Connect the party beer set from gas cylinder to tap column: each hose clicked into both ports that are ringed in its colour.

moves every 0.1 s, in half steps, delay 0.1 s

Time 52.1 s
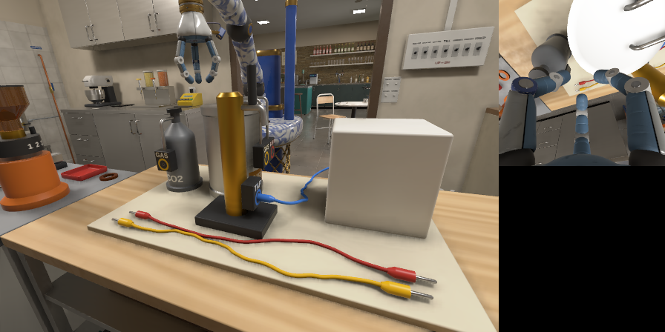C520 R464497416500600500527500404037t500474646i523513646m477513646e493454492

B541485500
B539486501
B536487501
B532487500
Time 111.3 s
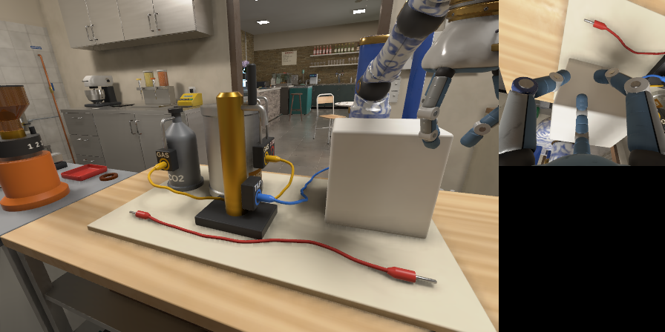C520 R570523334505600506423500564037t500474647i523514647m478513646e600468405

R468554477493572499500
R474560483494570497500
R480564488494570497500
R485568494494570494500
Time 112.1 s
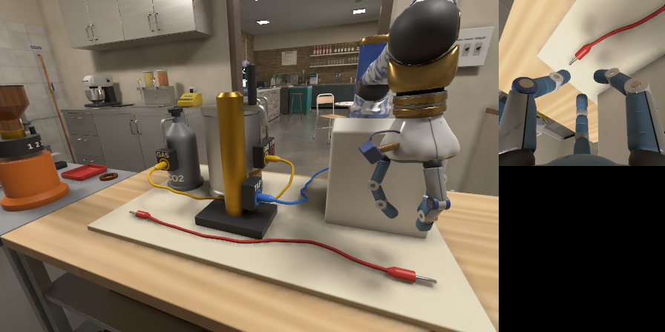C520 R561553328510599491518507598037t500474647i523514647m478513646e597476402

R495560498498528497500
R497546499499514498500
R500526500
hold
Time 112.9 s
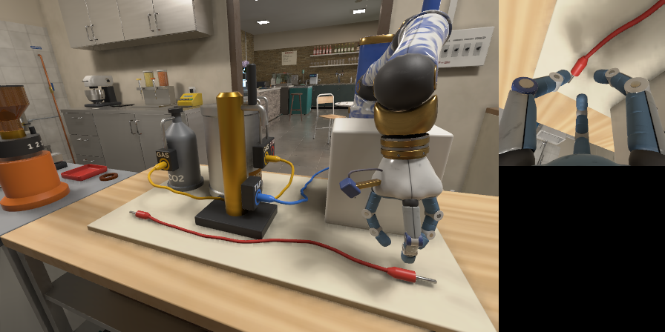C520 R560565328511599489536507593037t500474647i523514647m478513646e597480400

R499522498
R498532497498504501500e505518493
R501534497
R502530496500502500500
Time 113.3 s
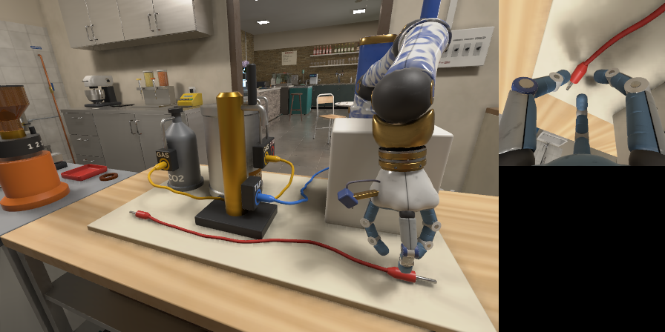C520 R560570328510599488538507592037t500474647i523514647m478513646e597483399

R501528497
R502522496
R503514498
hold
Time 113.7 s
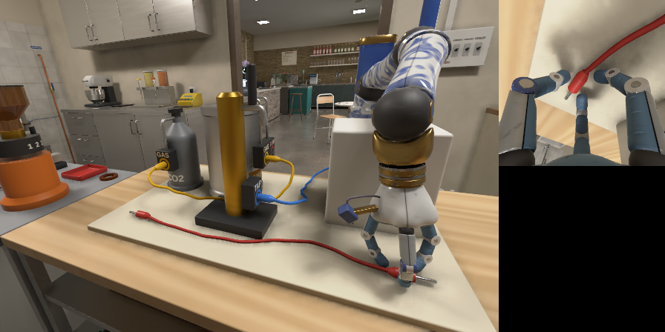C520 R560576327510599488539507592037t500474647i523513646m478513646e597487398

R502506499
hold
Ri500500501
Rt500503500i499500501m502499500
Rt500509500i494497501m507496500
Rt500512500i491495501m510494500
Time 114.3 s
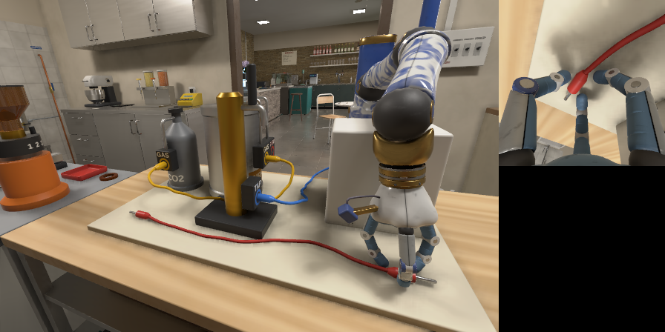C520 R560576327510599488539507592034t500475647i522513646m478513646e597487398

Rt500508500i491494501m510494500
Rt500501499i495497500m501499499
Rt500505497i498499498m505495496
Rt500510495i493496495m509492494
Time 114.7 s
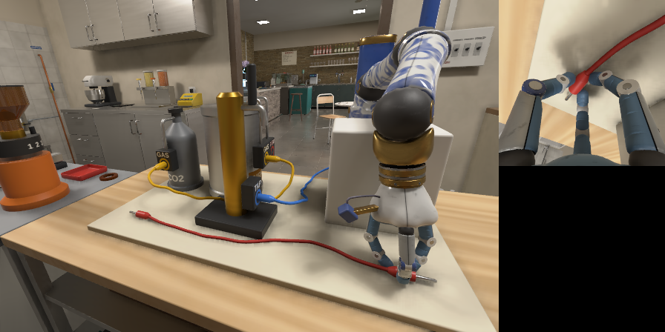C520 R560576327510599488539507592022t500481647i516510647m484510647e597487398

Rt500512494i490494494m512490493
Ri491494495m510491494
Ri493494496m508490495
R502504499m506490496
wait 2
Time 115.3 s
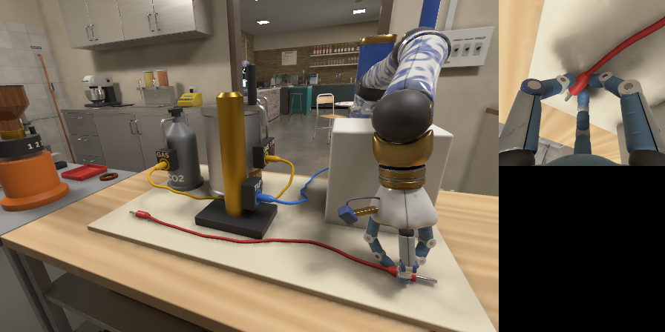C520 R560576327510599488539507592017t500483646i514510645m488510645e597487398

Ri494493496m505489495
hold
hold
hold
Ri495493497m504488496
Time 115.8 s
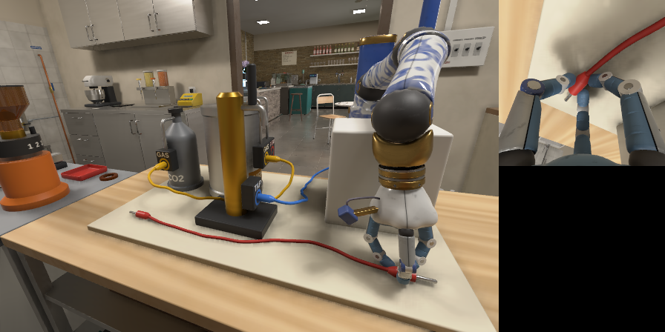C520 R560576327510599488539507592017t500482646i514509645m488509645e597487398

hold
R502500499
R502494499
R502486499
R501482502t500508497i501496499m501493498
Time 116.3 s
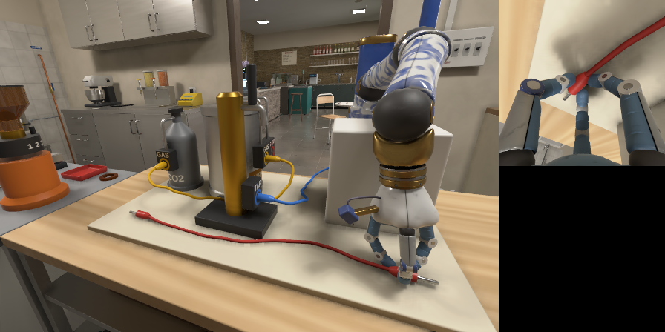C520 R560576327510599488539507592018t500482646i514509645m487508645e597487398

R501488502
Rt500510496i501495499
Rt500511495
R498498501
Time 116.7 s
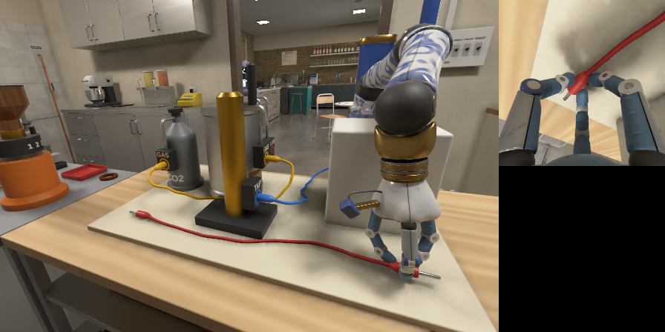C520 R560574327510599488539507592019t500481647i515509645m487508645e597486398

hold
hold
R500496500t500513494i498494498m503491497
R500494500t500517492i492490495m509487493
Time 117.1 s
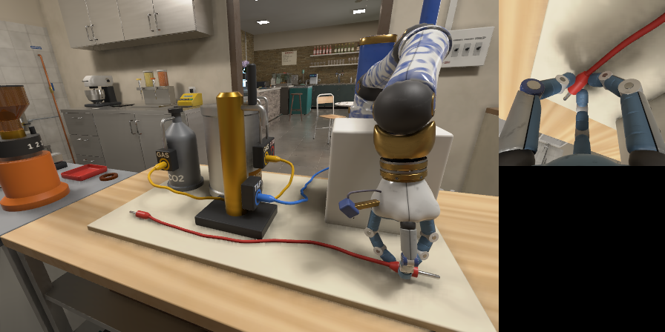C520 R560573327510599488539507592019t500482646i515509645m487508645e597486398

R500488500t500518491i491489494m510487492
R500482500m510486492
R498470501
R497456502
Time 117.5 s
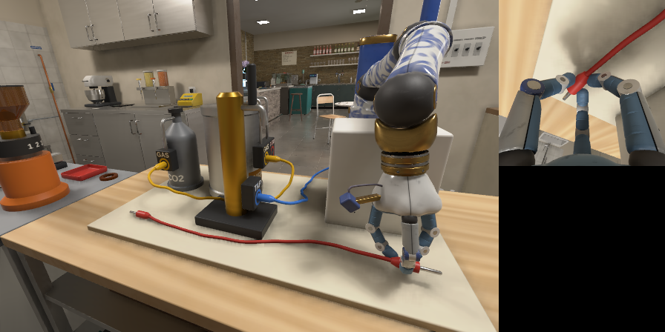C520 R560570327510599488539507592016t500482646i514508645m489508645e597484399

R491436508500498500500t500519490i493490494m507486493
R483420510499494503500
R474412515498482505500
R469412518498468508500t500520490i494490495m506486494
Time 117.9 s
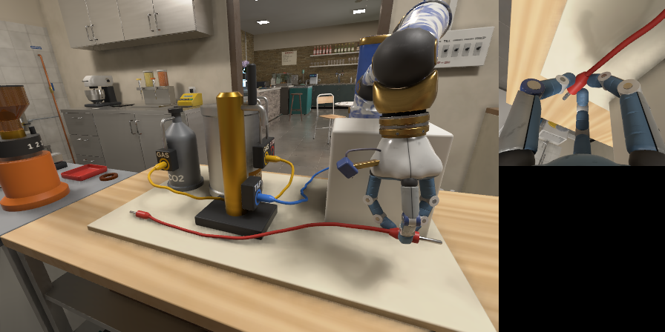C520 R557555328509599488535508593016t500482646i514508644m489508645e597478401

R462418522495458512500
R457428526495454512500
R455436530496452514500
R453442531497450515500t500520489i495489495m505485493
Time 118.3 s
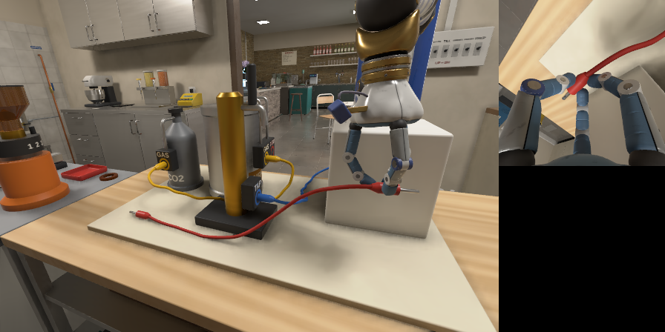C520 R549538334505599486502513599016t500482646i513509644m488508645e594469406

R453448531497448515500
R451454532497448515500
R452458534497448515500i494487494m508484492
R453462535500448516500t500522488i491485492m511483490
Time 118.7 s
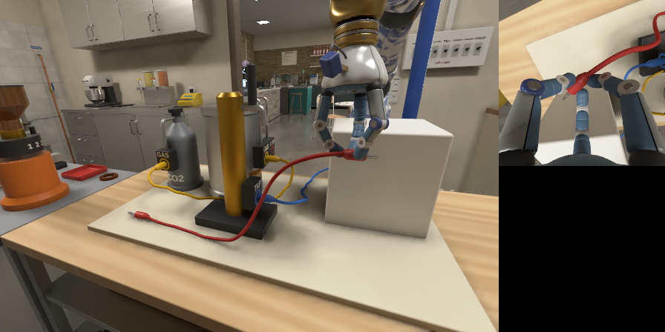C520 R538527341499599485462514591016t500482646i513509644m488508645e590462412

R456464536501448518500t500524486i489484490m513481488
R459466537501446518500t500523487i489484491m512481488
R462468542501446518500
R465470547503448517500i490484491
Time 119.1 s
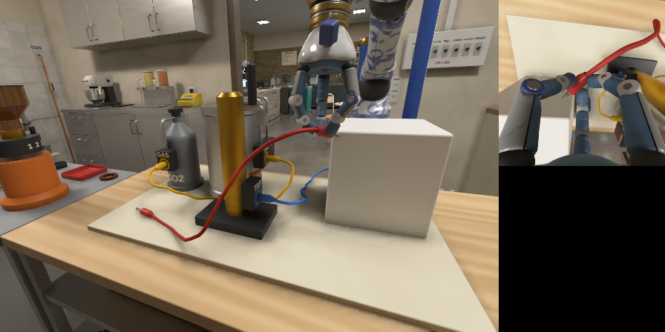C520 R528519349493598483427507568016t500482646i513508644m488508645e588456418

R472474552503448517500e507464533
R479480556504448519500
R490484559505446518500
R499490563507448517500i491484492m511481489
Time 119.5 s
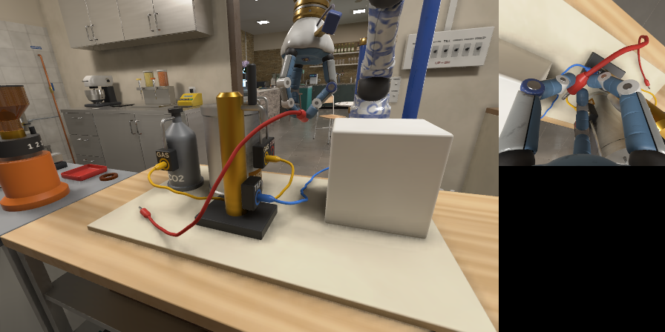C520 R523514361487597482406494534016t500482646i513508644m488508645e589447426

R506498563506448519500
R510502563506448519500
R511506565508448518500
R511510565510448517500
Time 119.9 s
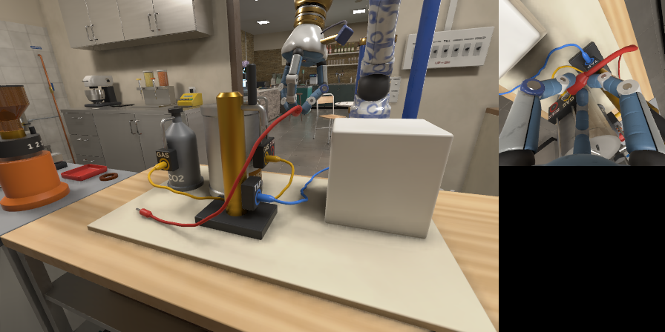C520 R524514375482596480402480493016t500482646i513508645m488507645e594437438

R514514566511448519500i492483492
R514518566511450519500
R513524568513452518500
R515530567513452518500
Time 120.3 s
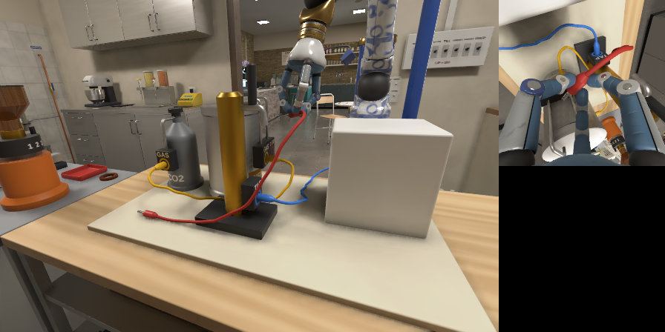C520 R527517387477595479414470459016t500482646i513508645m488507645e599430451

R518538564513452518500
R516550560513452518500
R513566548513454518500
R511576535513458515500
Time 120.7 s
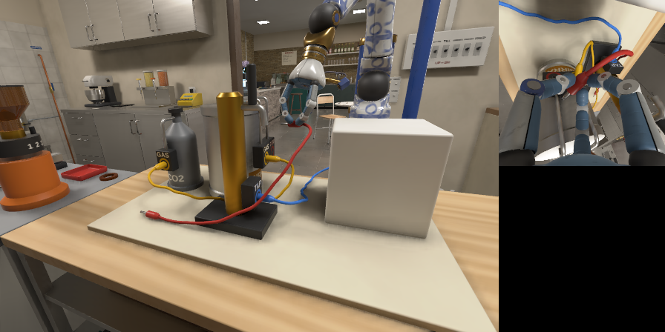C520 R530526402471593477440464428016t500482646i513508645m488507645e602427461

R507578524511466512500
R503572517509474511500
R498558513506484506500
R497542506504492502500
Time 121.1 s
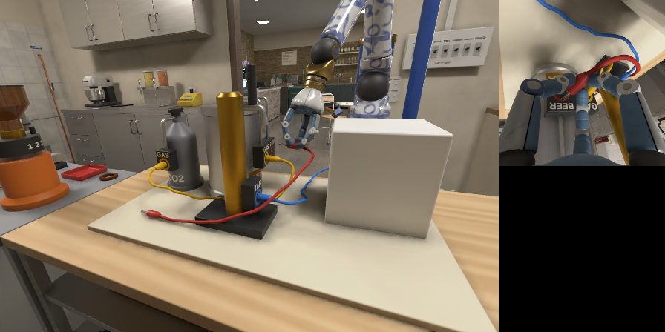C520 R532544408468592477467466412016t500482646i513508645m488507645e598429457

R497524502t500522488i494485493m508484491
Rt500518490i498488495m505487494
hold
hold
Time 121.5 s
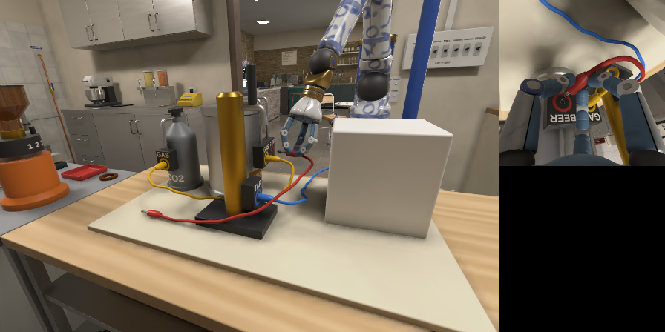C520 R531548408467592477469467411016t500482646i514508645m488507645e595430454

R497498499507488492500t500524486i495486494m507486492
R493498499513476483500t500526484i491485492m511484490
R490500499511482487500t500521488i496486495m506485493
R491500500t500519490
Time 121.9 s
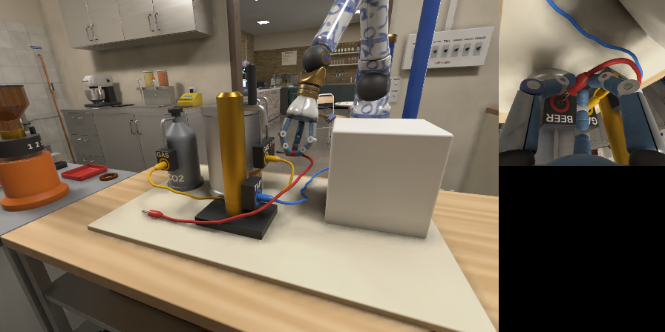C520 R530548408477595480476474406016t500483645i514509644m488508645e592431455

R493500504
R490498506t500522488i494485493m508485492
R487498505t500524486i491484492m510483490
R487500505t500522487i493484493m508484491
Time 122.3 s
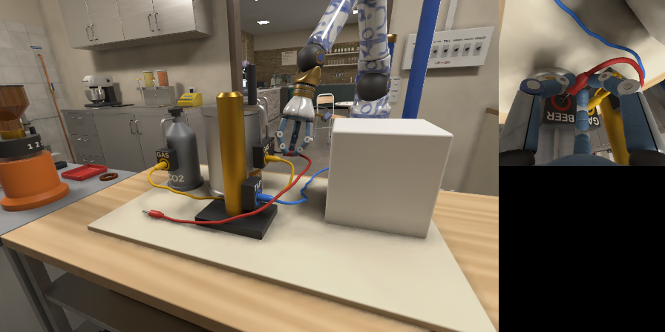C520 R528548409477595480477475406016t500482646i514509645m488508645e590432454

R485500506t500519490i496486495m506485493
R482500505
R482498505t500520489
R483498507t500522488i494485494m507485493
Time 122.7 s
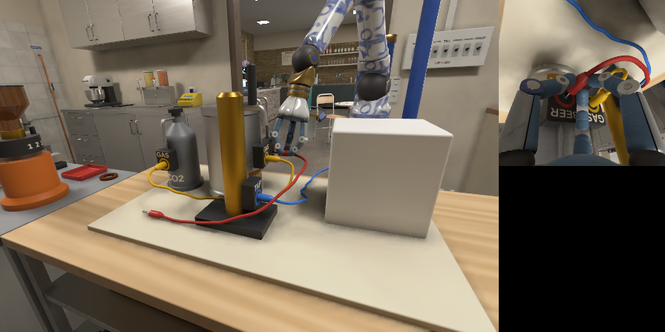C520 R525549410478595480477475406016t500482646i514509645m489508644e588432454

R481498506500500500500t500523487i491483492m510483491
R481500506t500525485i489482489m512482488
Ri487481488m511481488
R489500504499500498500i488481489m508480489
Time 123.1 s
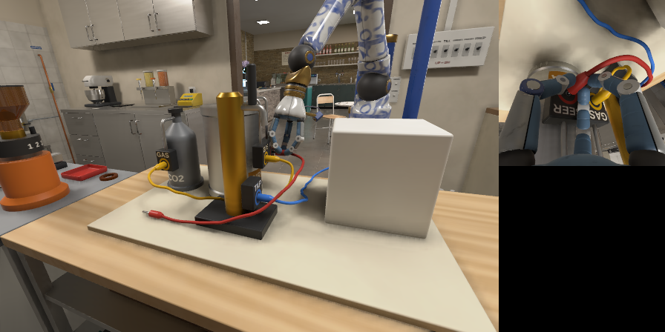C520 R523548411478596481477476406014t500482646i514509645m492508644e587433454

R494500501
R499502498
Ri489482489m506480490
R500500500
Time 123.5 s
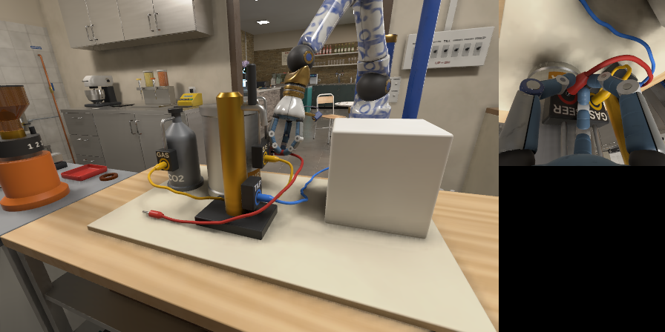C520 R523548411478596480477475406014t500482646i513508645m492508644e586433455

hold
Rt500523486i493483491m504482492
Rt500516492i494493496m504491496
Rt500506498i499496499m501496499
Rt500499500i501500500m499500500
Rt500499500m499500500
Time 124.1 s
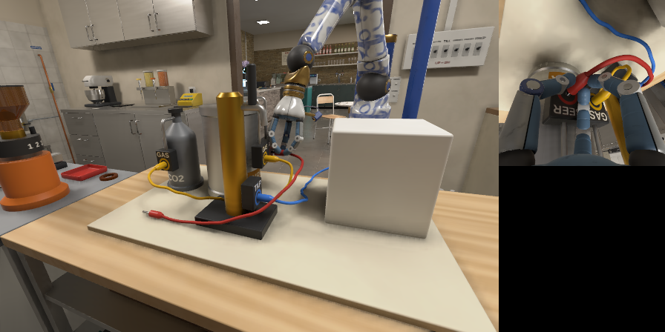C520 R523548411478596480477475406015t500482646i514509645m492508644e586433455

Rt500498500i502500500m498501500
Ri502500500m497501500
Rt500498500i503500500m497501500
Rm497501500
Rt500500499m497501501
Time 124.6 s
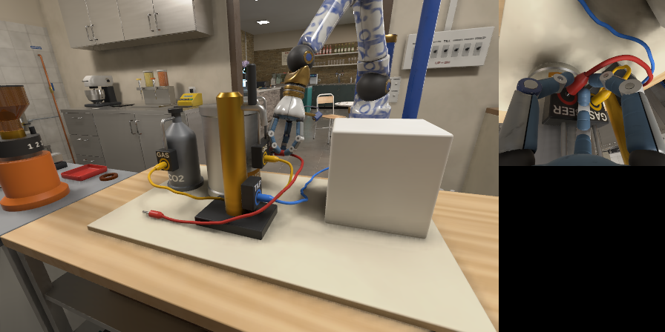C520 R523548411478596480477475406020t500479646i516510645m490510644e586433455

Rm496501501
R500500500501502502500
R505502497502508508500
R511504496503516514500m496500501
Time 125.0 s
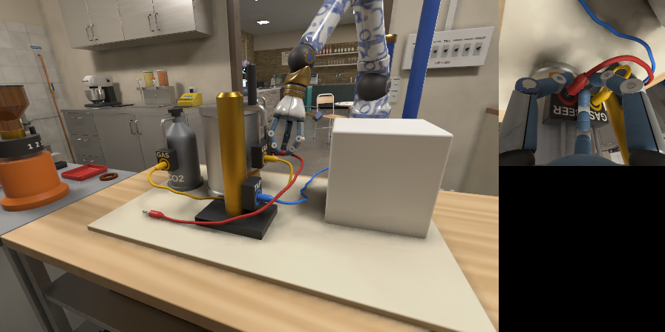C520 R523548411477595481476475406021t500479645i517510645m489510644e587433454

R515504494504520519500t500500501m496501501
R514502492504518519500t500499501i502501501m497501501
R509502495503512510500
Rt500499500i504501502m497501501
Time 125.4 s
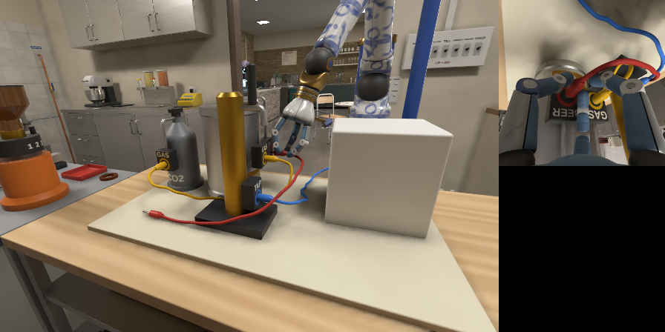C520 R525549410464592486468474409024t500478646i516510645m485511645e595432448

Rt500499500i505501502m497500501
Ri505501502m497500501
Rt500502501i500499501m500499501
R500498500t500504500i496498500m503498500
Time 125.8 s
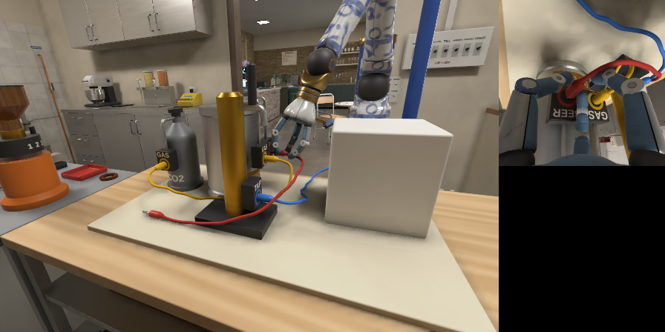C520 R525549410463592488467474409029t500477646i520512647m482511646e596432447

R503498501499498503500t500504500i495497499m503497500
Rt500505500i495497499m504497500
Rt500499500i495497500m499500500
Rt500499500
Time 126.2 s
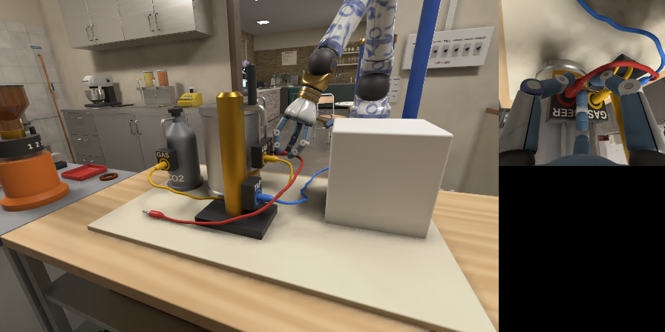C520 R526549410462592487468474409022t500481647i517510647m484510647e596432447

Rt500509496i490493495m511493495
R498500501t500527486i471483478m531482479
Rt500538473i460476457m542475458
R496500500t500540468i463477455m538474454
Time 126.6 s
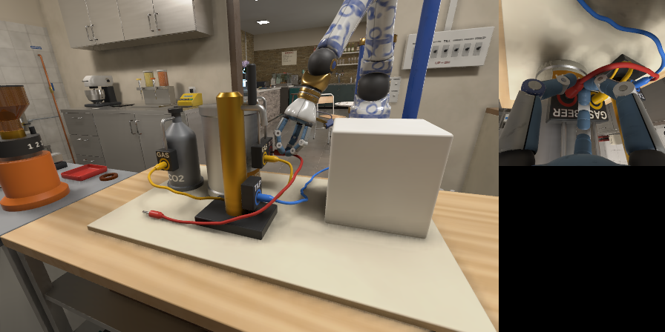C520 R526549410462592487468474409007t500484646i505506642m495509643e596432447

R492500502t500537472i468479463m532475462
R492498502500500500500t500535474i469480466m529476466
R491498500t500534476i470480468m528476468
Ri470480469m528477469
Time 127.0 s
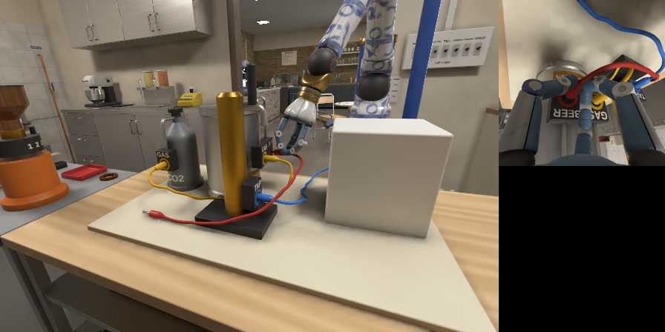C520 R526549410462592487467474409006t500485645i506506642m497509642e596432447

Rt500533477i470481470m527477470
R489500501i471481470
R476500507i471481471m527478471
R464500509
R465500508t500532478
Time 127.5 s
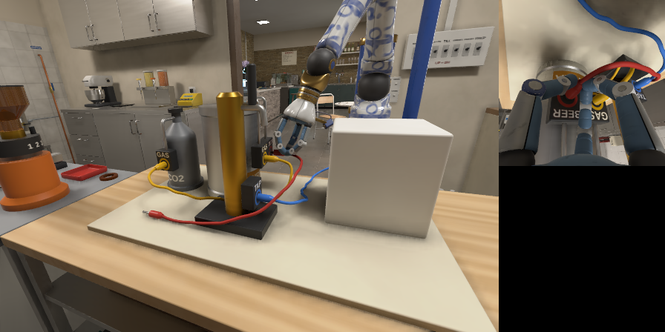C520 R525549410463592488467474409006t500485645i506506642m497509642e595433447

Rm526478472
R490500499
R496500498
R502500496
